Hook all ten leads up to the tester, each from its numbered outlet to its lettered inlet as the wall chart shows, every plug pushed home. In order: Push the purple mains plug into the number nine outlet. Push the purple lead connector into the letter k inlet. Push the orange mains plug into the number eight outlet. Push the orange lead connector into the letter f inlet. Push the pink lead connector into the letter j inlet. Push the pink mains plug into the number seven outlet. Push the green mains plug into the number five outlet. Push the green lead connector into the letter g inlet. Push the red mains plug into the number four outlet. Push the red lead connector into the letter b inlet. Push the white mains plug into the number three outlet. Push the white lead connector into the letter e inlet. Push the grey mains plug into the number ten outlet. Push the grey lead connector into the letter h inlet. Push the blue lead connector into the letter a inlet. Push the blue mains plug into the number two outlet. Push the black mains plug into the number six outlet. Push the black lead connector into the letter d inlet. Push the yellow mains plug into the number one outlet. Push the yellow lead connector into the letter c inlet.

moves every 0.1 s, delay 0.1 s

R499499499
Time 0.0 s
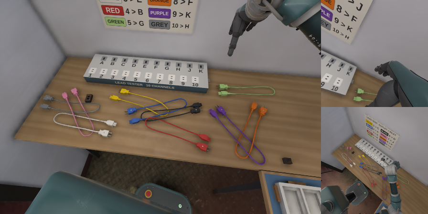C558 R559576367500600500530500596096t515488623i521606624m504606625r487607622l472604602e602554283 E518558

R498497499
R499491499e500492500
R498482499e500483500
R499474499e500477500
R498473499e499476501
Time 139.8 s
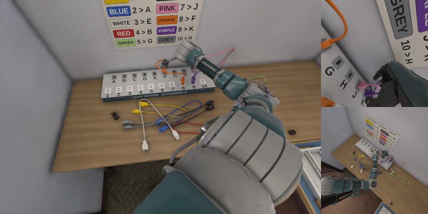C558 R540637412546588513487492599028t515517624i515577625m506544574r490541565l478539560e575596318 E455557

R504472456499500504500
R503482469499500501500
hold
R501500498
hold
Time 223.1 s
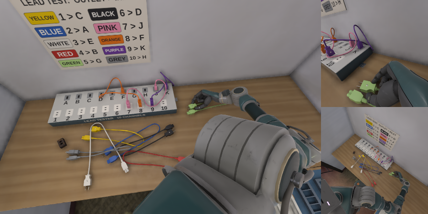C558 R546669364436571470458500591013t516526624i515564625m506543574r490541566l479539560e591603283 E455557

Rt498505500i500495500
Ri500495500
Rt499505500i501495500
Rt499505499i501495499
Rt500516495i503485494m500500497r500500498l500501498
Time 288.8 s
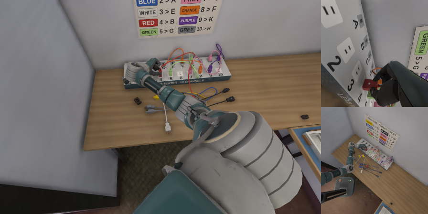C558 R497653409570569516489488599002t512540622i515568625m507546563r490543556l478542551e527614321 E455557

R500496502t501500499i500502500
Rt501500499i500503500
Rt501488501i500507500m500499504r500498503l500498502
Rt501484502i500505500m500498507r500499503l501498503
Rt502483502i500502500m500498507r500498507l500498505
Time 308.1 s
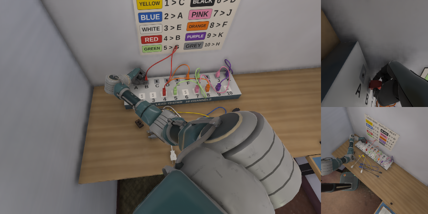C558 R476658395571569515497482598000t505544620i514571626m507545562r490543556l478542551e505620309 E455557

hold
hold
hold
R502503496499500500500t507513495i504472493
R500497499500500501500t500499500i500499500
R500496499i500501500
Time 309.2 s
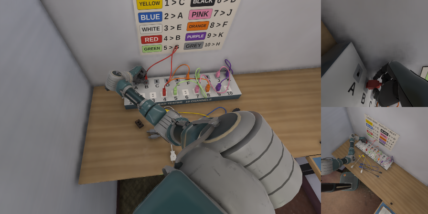C558 R476655395563577513494487599004t505541620i515576626m507545562r490543556l478542551e509621308 E455557

R503487503491494513500i500492499e510500503
R503489503492494512500i501491499
R501493501495496508500t503493501i500495500m500500502r500500502l500500502
Rt501495500m500501501r500500501
R500499498i500499500
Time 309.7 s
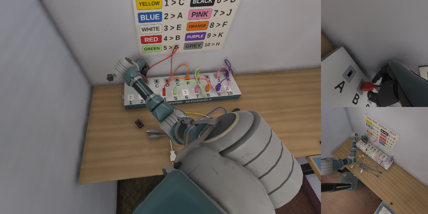C558 R477651396547588507487499599010t515530624i515567626m507543574r490540566l479539560e514622309 E455557

hold
Rt500503500i500496500
R501498499t500505500i500495500
R501497498i500494500
Rt500504500i500499499
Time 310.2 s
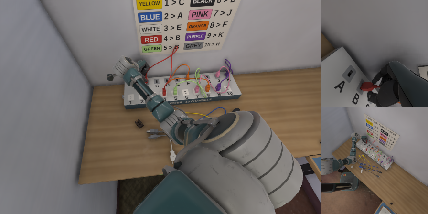C558 R477650396547588507487499599008t515530624i515564626m507544575r490540566l479539560e514622309 E455557

Rt500504500
R500502498t500504500i500502500
R500505497t500504500
R500506497t500504500
R501506497t500501500i500499500
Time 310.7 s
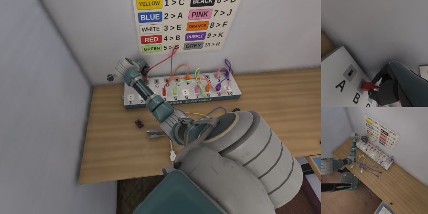C558 R477651395547588507487499599003t515536624i515565626m507544575r490540566l479539560e515622309 E455557

R501508497t502515495i503483495m500500498r500500499l500500499
R501509497t504529486i506468486m500500497r500500497l501500497
R501510496t506539478i508459478m500500497
R501513496m500500497r500500497
R501515495m500500497r500500497l501500497
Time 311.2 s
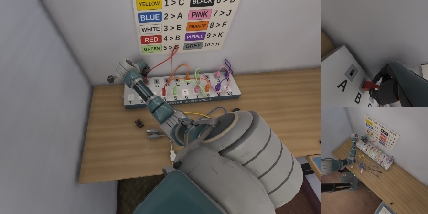C558 R477652396547588508487498599001t513539623i515565626m507544572r490540563l479539557e515623309 E455557

R502517494m500500497
R503516493t508535480i509458478m500500497r500500497
R503515492m500500497r500500497l500500498
R503515491
R503515490t508532482m500500497r500501497l500500498
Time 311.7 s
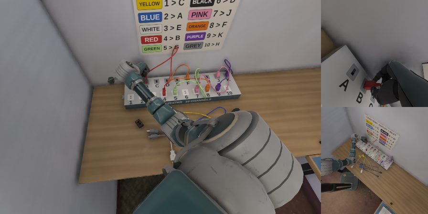C558 R477653396546588510487496599000t512543622i514569626m507544567r490540560l479539554e515623308 E455557

hold
Rm500500497l500501499
R502514492
Rm500501498r499501498l500501499
hold
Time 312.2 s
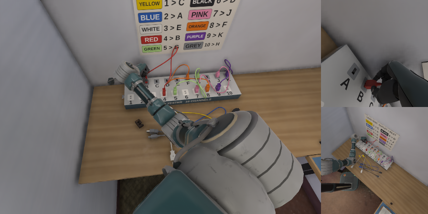C558 R477653395546588510486496599000t512545621i514571626m507544564r490541558l479540552e516624307 E455557

R503517492
R503520491r500501499l500501499
R503523490
R503526490
R503523490
R504523489
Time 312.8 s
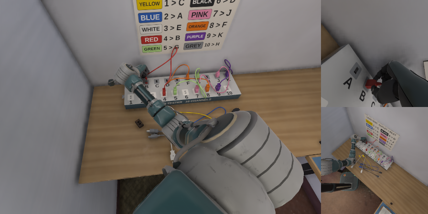C558 R477655395546588511486495599000t512546621i514573625m507545563r490542556l478541551e516624307 E455557

hold
Rt509524486r500501500
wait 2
R503512496498500500500t508519489i509450481m500500501l500500501
R502506498500500500500t506501499i505466492m500499505r500500503l501498502
R500502501500500500500t505480505i502487499m499498510r500496506l501498505
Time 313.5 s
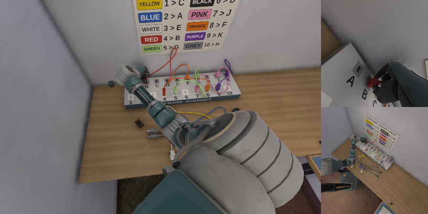C558 R477655393546588512486494599000t510550619i513577625m507545563r490543556l478541551e517625306 E455557

R499499502t504473505i501496500m499500508r500497509l501498508
R500499499t505474504r500498508
Rt501484501i501500499m500500502r500500506
Rt500495500m500500502r500500504
Rt499501500
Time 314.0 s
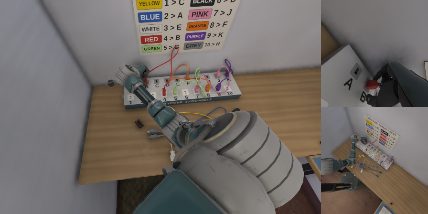C558 R477655394546588512486494599024t516520624i515574626m506544572r490540566l479539559e516624305 E455557

Ri501497500m500500502
hold
R499497498500500501500t500496500i501501500r499501501
R494485495500500502500t500494500i500504500
R490471489499500504500i500504500
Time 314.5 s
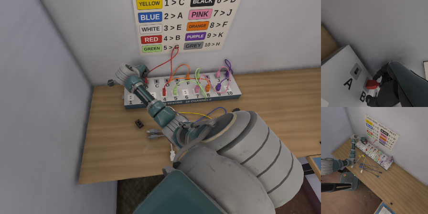C558 R476654393545588512486494599025t515519624i516575625m506544574r490540568l479539559e516624305 E455557

R490459480499499508500r500501499
R494455470499499511500r500500498
R499455461499500511500
R502457456499500508500e502506489
R503456456499500505500i499500500e499503494
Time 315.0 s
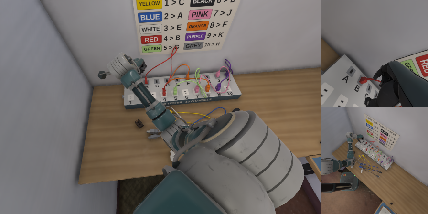C558 R473633380531595510486494599031t515515624i516578625m506544575r490540567l479539559e515626301 E455557

R504453459e494499501
R503449465
R503445472e464490503
R502441477e430485486
R502442478e415477476
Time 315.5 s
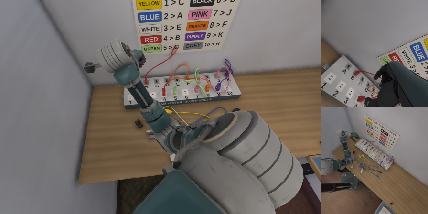C558 R475607363528596510486493599031t515515624i515579625m506544575r490540566l479539559e509625301 E455557

R501461483499500499500e441479483
R502483492e476489494
hold
hold
B499500500
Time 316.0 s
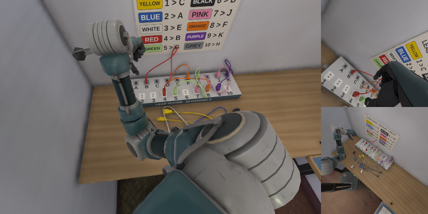C558 R476594358528596509486495599031t515515624i515579625m506544575r490540566l479539559e486618294 E455557

B493504500
B481511500
B467519500
B456526500
B450529500
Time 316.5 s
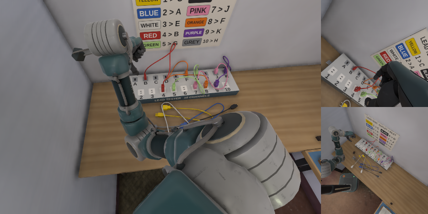C558 R476594357528596509486495599031t515515624i515579625m506544575r490540566l479539559e485618295 E455557

B450529500
B455525500
B466519500
B480512500
hold
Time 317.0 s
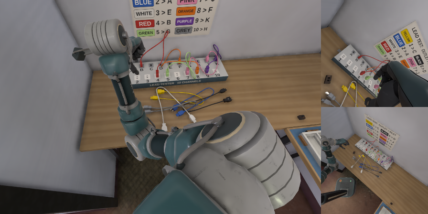C558 R475594359528596510486494599031t515515624i515579625m506544575r490540566l479539559e485618297 E455557

hold
hold
hold
hold
hold
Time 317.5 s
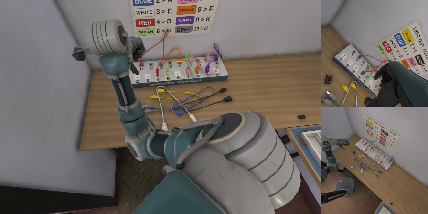C558 R476594358528596509486495599031t515515624i515579625m506544575r490540566l479539559e486618293 E455557

hold
hold
hold
hold
R507513496498491506500e516511496
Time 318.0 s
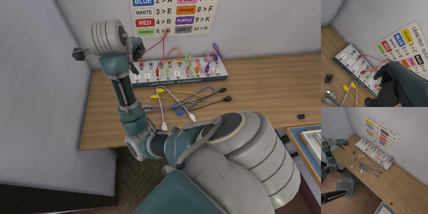C558 R476594358528596509486495599031t515515624i515579625m506544575r490540566l479539559e486618294 E455557

R514527493497482513500e534522491
R520534492495478516500e545526488
R519533492494478515500e546522487
R516534493493478514500e546518487
R515535493492478514500e547516487
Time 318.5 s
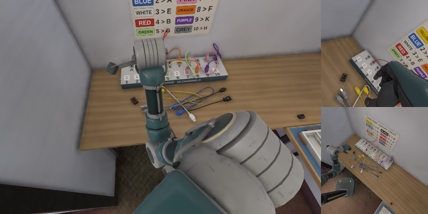C558 R482609356504600506457497590031t515515624i515579625m506544575r490540566l479539559e501628290 E455557

R516536493490477514500e549512489
R516537494489477513500e550508491
R515538494489477512500e550504494
R514538494488478511500e550501498
R514539495487478510500e549496503
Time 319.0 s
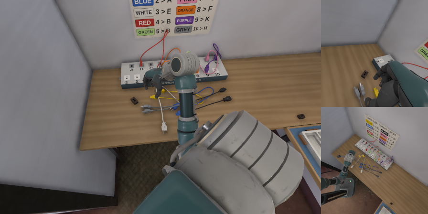C558 R489628353484597484425499567031t515515624i515579625m506544575r490540566l479539559e527633285 E455557

R514540495487478509500e547492508
R514541495486478508500e543488513
R513542495485478507500e538485520
R512542495485478506500e535481527
R512540495486479505500e524481530
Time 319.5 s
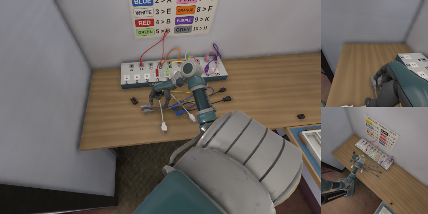C558 R497649349484586452405501533031t515515624i515579625m506544575r490540566l479539559e549629290 E455557

R509525497491487503500e510488521
R503509498
hold
hold
R502504490502500500500t500503500i500497500
